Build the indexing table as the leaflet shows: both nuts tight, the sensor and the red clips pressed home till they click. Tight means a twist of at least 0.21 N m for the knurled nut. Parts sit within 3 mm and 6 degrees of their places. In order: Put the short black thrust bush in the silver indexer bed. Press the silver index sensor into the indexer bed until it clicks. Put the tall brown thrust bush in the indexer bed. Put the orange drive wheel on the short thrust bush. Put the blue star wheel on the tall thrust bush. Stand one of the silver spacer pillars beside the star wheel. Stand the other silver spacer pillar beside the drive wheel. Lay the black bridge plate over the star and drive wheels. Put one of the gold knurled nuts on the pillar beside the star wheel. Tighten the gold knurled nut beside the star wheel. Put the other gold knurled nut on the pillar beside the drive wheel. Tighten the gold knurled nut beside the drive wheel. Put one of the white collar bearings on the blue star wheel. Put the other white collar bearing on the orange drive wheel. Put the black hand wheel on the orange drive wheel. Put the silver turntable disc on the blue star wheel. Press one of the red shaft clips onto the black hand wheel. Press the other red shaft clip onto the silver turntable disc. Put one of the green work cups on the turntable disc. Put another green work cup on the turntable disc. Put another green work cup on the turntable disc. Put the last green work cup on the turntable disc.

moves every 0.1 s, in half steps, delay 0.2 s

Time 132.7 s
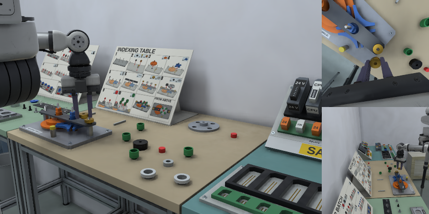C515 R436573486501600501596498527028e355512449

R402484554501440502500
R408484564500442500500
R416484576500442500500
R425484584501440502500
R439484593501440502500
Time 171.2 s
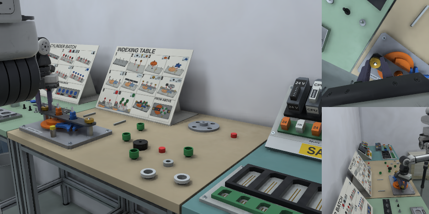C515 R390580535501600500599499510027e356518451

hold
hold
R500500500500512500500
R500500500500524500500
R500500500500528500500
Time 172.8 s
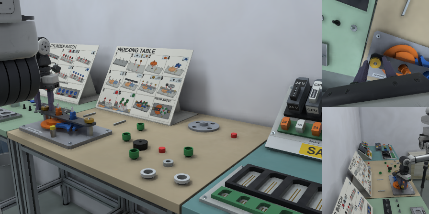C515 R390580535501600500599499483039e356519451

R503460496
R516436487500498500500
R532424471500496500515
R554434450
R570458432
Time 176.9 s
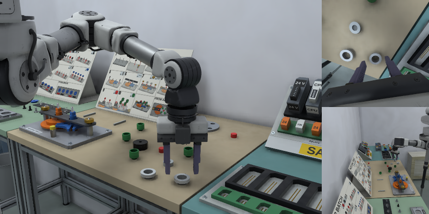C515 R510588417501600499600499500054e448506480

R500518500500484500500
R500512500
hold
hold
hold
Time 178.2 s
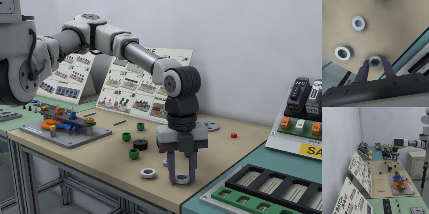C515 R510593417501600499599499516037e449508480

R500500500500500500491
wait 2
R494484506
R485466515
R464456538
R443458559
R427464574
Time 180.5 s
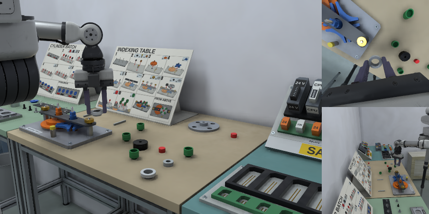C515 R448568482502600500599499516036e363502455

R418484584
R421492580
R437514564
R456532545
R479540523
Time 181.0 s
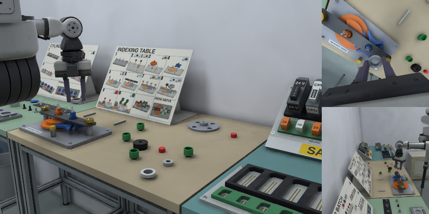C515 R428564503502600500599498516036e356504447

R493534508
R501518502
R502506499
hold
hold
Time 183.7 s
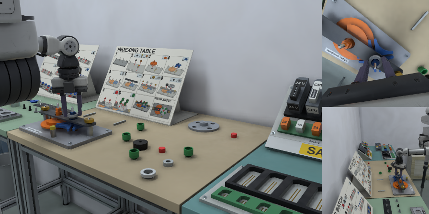C515 R424578507501600501599499516036e355511448

R500502500
R500502500
hold
R500504500
R500506500
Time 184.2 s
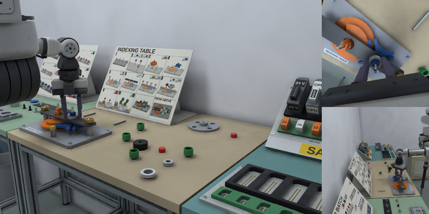C515 R424580507501600501599499516036e355512449

hold
hold
R500502500498500501511
hold
hold
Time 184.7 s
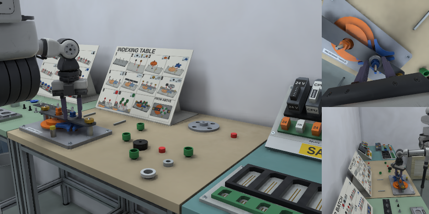C515 R424581507501600501599499516036e355513449

hold
R500500500
hold
R500496500
R500480500
R502462499
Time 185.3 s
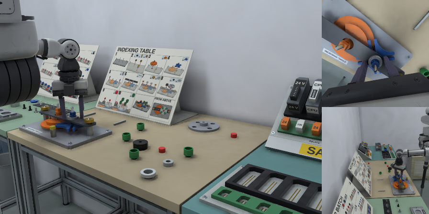C515 R424581507501600500599499516047e355513449

R511438492
R525428479500500500507
R552448458
R574482436
R589508426
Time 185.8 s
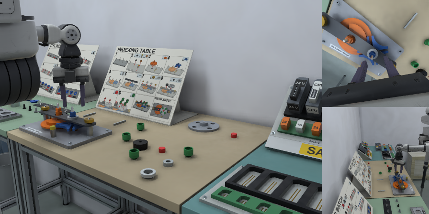C515 R427568505501600500599499516047e356507448

R589516426
R587518425
R586518423
R584518420
R580520417
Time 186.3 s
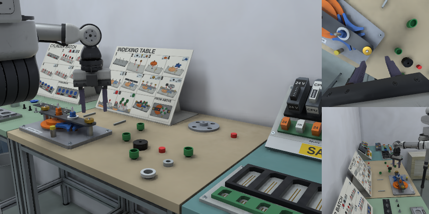C515 R449570486501600500599499516054e362503455

R575520413
R572518410
R570518407
R566520404
R561520403
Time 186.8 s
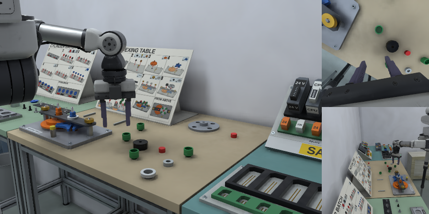C515 R466574466500600500599500516054e377502467

R558518402
R557520400
R554526404
R547530415
R538532431499500498500
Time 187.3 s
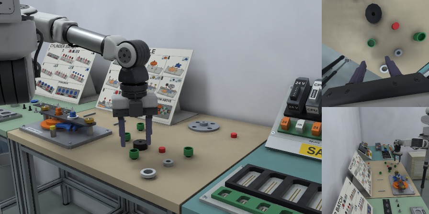C515 R483580438500600499599500516054e401501478

R523528455
R513524477
R504514491
R501506497
hold
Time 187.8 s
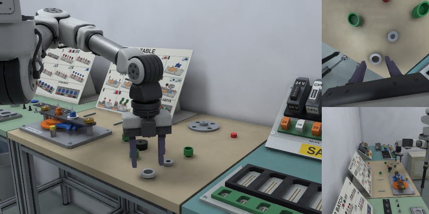C515 R490587425500600499599500516054e422504482

hold
R500506500500490500500
R500514500500480500500
R500520500500476500500
R500520500500478500500
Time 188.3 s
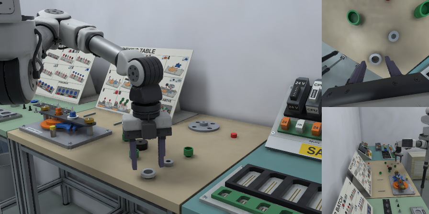C515 R490588425501600499598500520054e423504482

R500516500500486500500
R500512500
R500506500
hold
hold
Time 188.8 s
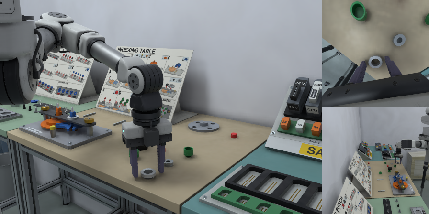C515 R490592425501600499594500533054e424507483

R500500500502500499474
hold
R500500500500500500500
hold
hold
hold
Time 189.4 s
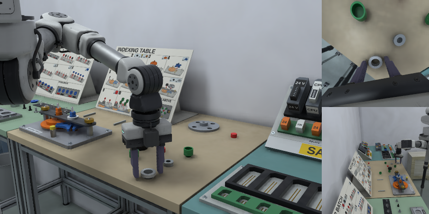C515 R490592425501600499595499533043e424507483

hold
hold
R497484506
R491468516
R475458541
R460458568
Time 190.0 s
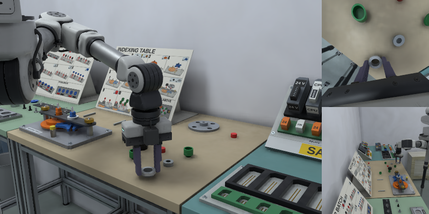C515 R489590426501600499595499533037e423506482

R450464587e378488473
R446470596
R445476599
R443478600
R443480600501500502500
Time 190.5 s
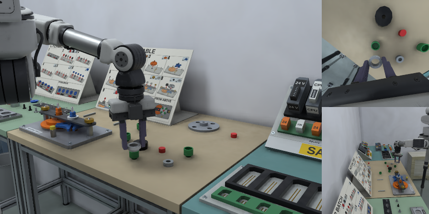C515 R480582442502600499595499533037e398502477

R445480599
R445478599
R444478597
R441478596
R438480596
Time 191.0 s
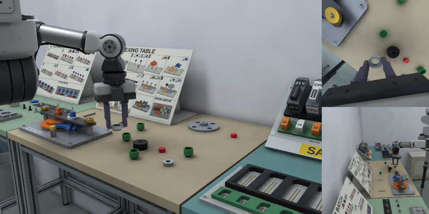C515 R465576471501600499595499533037e377501466

R437480594
R435478593
R433478589
R428478585
R423478579
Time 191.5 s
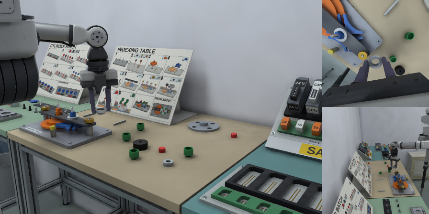C515 R449570495501600500595499533037e367502459

R415478574
R407480563
R401482552
R397486541
R397496534
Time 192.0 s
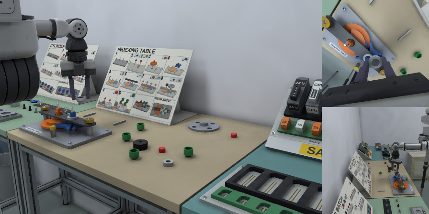C515 R428565514501600500595499533037e361503454

R419518524
R447538516
R474542507
R492534502
R500518500500500500500
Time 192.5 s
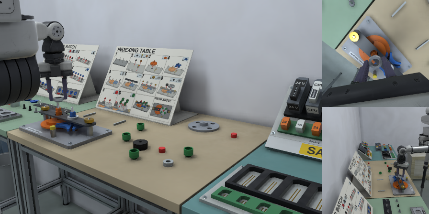C515 R408569521501600500595499533037e355506447

hold
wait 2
R500502500
R501504502
R501506502
R502508499
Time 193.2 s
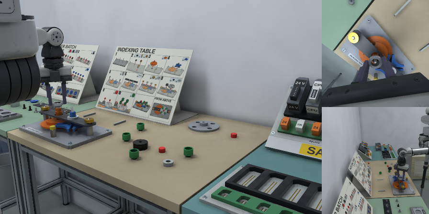C515 R407572521501600500595499533037e354509447

R502510499
R500512500
R500512500
R500510500
R500510500
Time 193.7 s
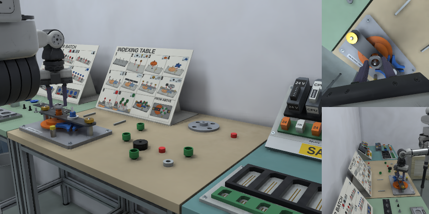C515 R408574521501600500595499533037e354510448

R498510501
R500508500
R500504500
R500502500
hold
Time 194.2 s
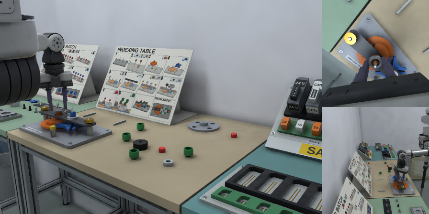C515 R407577521501600500595499533037e354511448

R500504500
R500506500
R500508500
R500508500
R500508500
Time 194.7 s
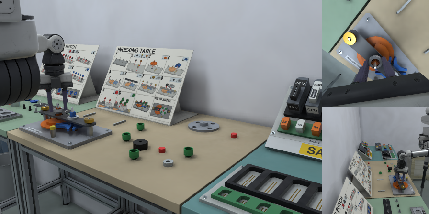C515 R407578521501600500595499533037e354511448

R500508500
R500508500
hold
R500504500
hold
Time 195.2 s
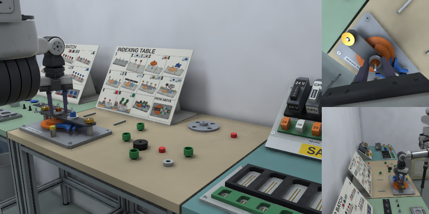C515 R407580521501600500595499533037e354512448

R500502500
R500504500
R500506500
hold
hold
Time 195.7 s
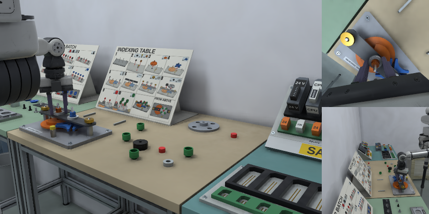C515 R407581521501600500595499533037e354513448

R500502500500500500510
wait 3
R500500500
hold
R500496500
R500482500
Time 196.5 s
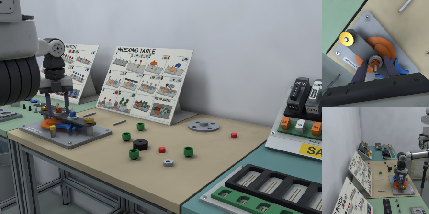C515 R407581521501600500595499533047e354513448

R502462499
R509438491
R521428479500500500513
R544450455
R566482434
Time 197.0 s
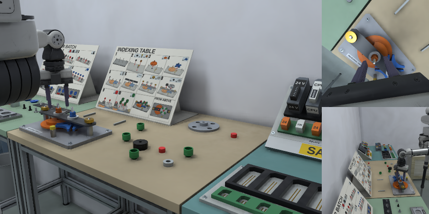C515 R408572520501600501595499533047e354509447

R578506423
R580514422
R583520422
R585520426
R589520430
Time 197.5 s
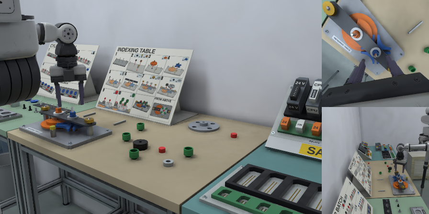C515 R426569503501600501595499533060e355504446

R592520436
R596520443
R599520448
R602520453
R604522457
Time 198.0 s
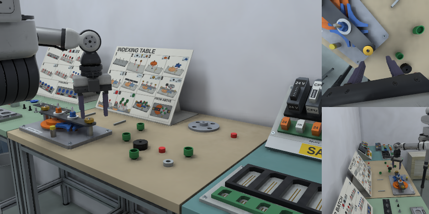C515 R449574486501600500594499533060e362503455

R603524459
R601526463
R587528468
R570530473
R543530483
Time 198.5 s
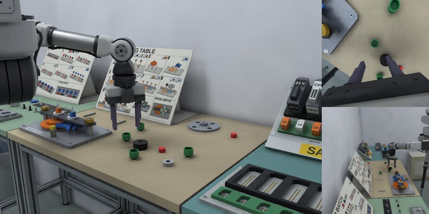C515 R475580475501600500594499533060e383505471

R523526492
R508514498
hold
R500500500
hold
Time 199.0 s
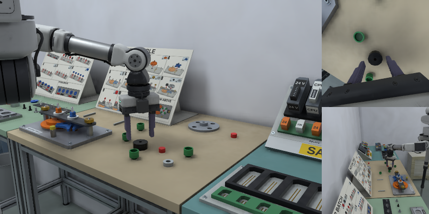C515 R483586472501600499594499533060e394508477

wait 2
R500510500500504500500
R499520498500506500500
R499528498
R500530500
R500526500
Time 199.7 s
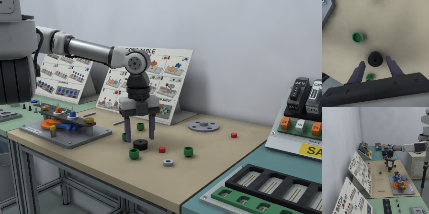C515 R483589471501600499595499530060e394509477

R500518500
hold
hold
hold
R500500500500500500474
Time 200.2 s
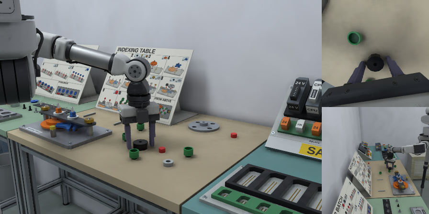C515 R483593471501600499595499530060e395512478

hold
hold
hold
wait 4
R498484501500498500500
R492466507500494500500
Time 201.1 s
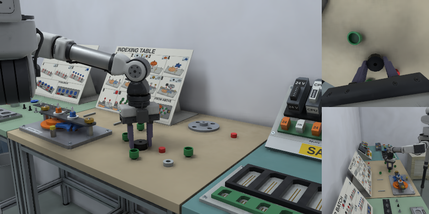C515 R483593471501600499595499530044e395512478

R475446521500488500500
R458438537500484500500
R440442553500484500500
R427454563500484500500
R421466568500484500500
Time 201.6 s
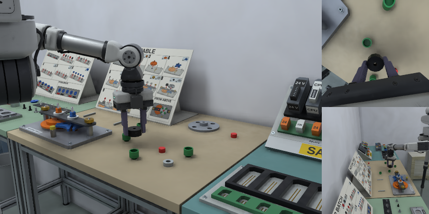C515 R477582477501600500592499538044e389506475

R419472569500484500500
R419474569500484500500
R418476570501484502500
R418478570501484502500
R417478569500484500500
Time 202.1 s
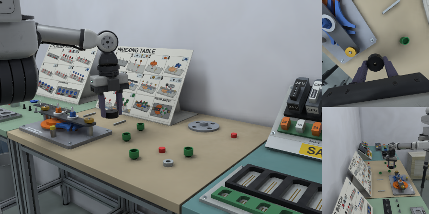C515 R457574494502600500586498551044e373503464

R415476565500484500500
R413476562500484500500
R411476558501482502500
R408478553501482502500
R402478542501484502500
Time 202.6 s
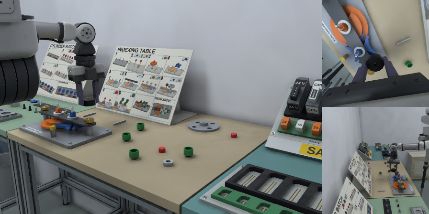C515 R435568512502600500578499563044e364502456

R402482529500484500500
R412492519500484500500
R429506512500484500500
R456518508501488502500
R477520504501492502500
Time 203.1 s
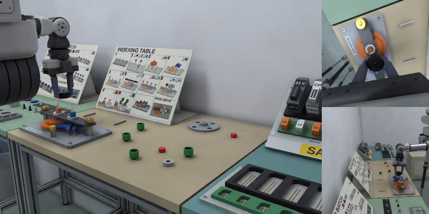C515 R412564520502600500568499574044e357502449

R494514501500496500500
hold
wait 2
R500502500
R500506500
R500510500
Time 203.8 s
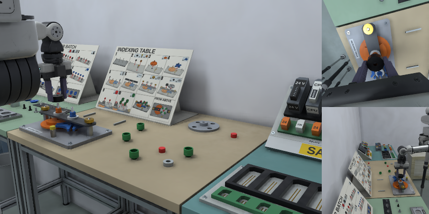C515 R407568521501600501564499577044e355503447

R500512500
R500512500
R500512500
R500512500
R500512500
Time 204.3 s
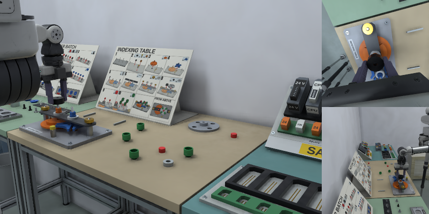C515 R407570521501600500564499577044e355505447

R500512500
R500512500
R500512500
R500512500
R500512500
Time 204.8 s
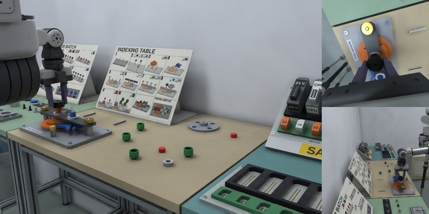C515 R407573521501600501564499577044e355506447

R500510500
R500510500
R500512500
R500510500
hold
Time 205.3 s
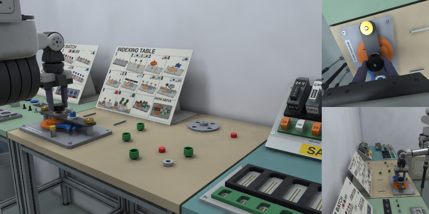C515 R407576521501600500564499577044e355507447

hold
R500502500498498501510
R500502500498498501509
hold
hold
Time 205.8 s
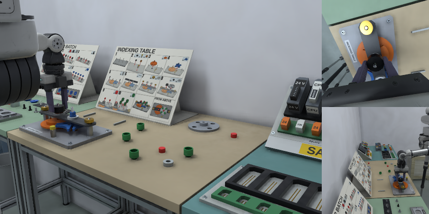C515 R407577521501600500563499577044e355508448

hold
hold
R500490500
R500472500
R509450500
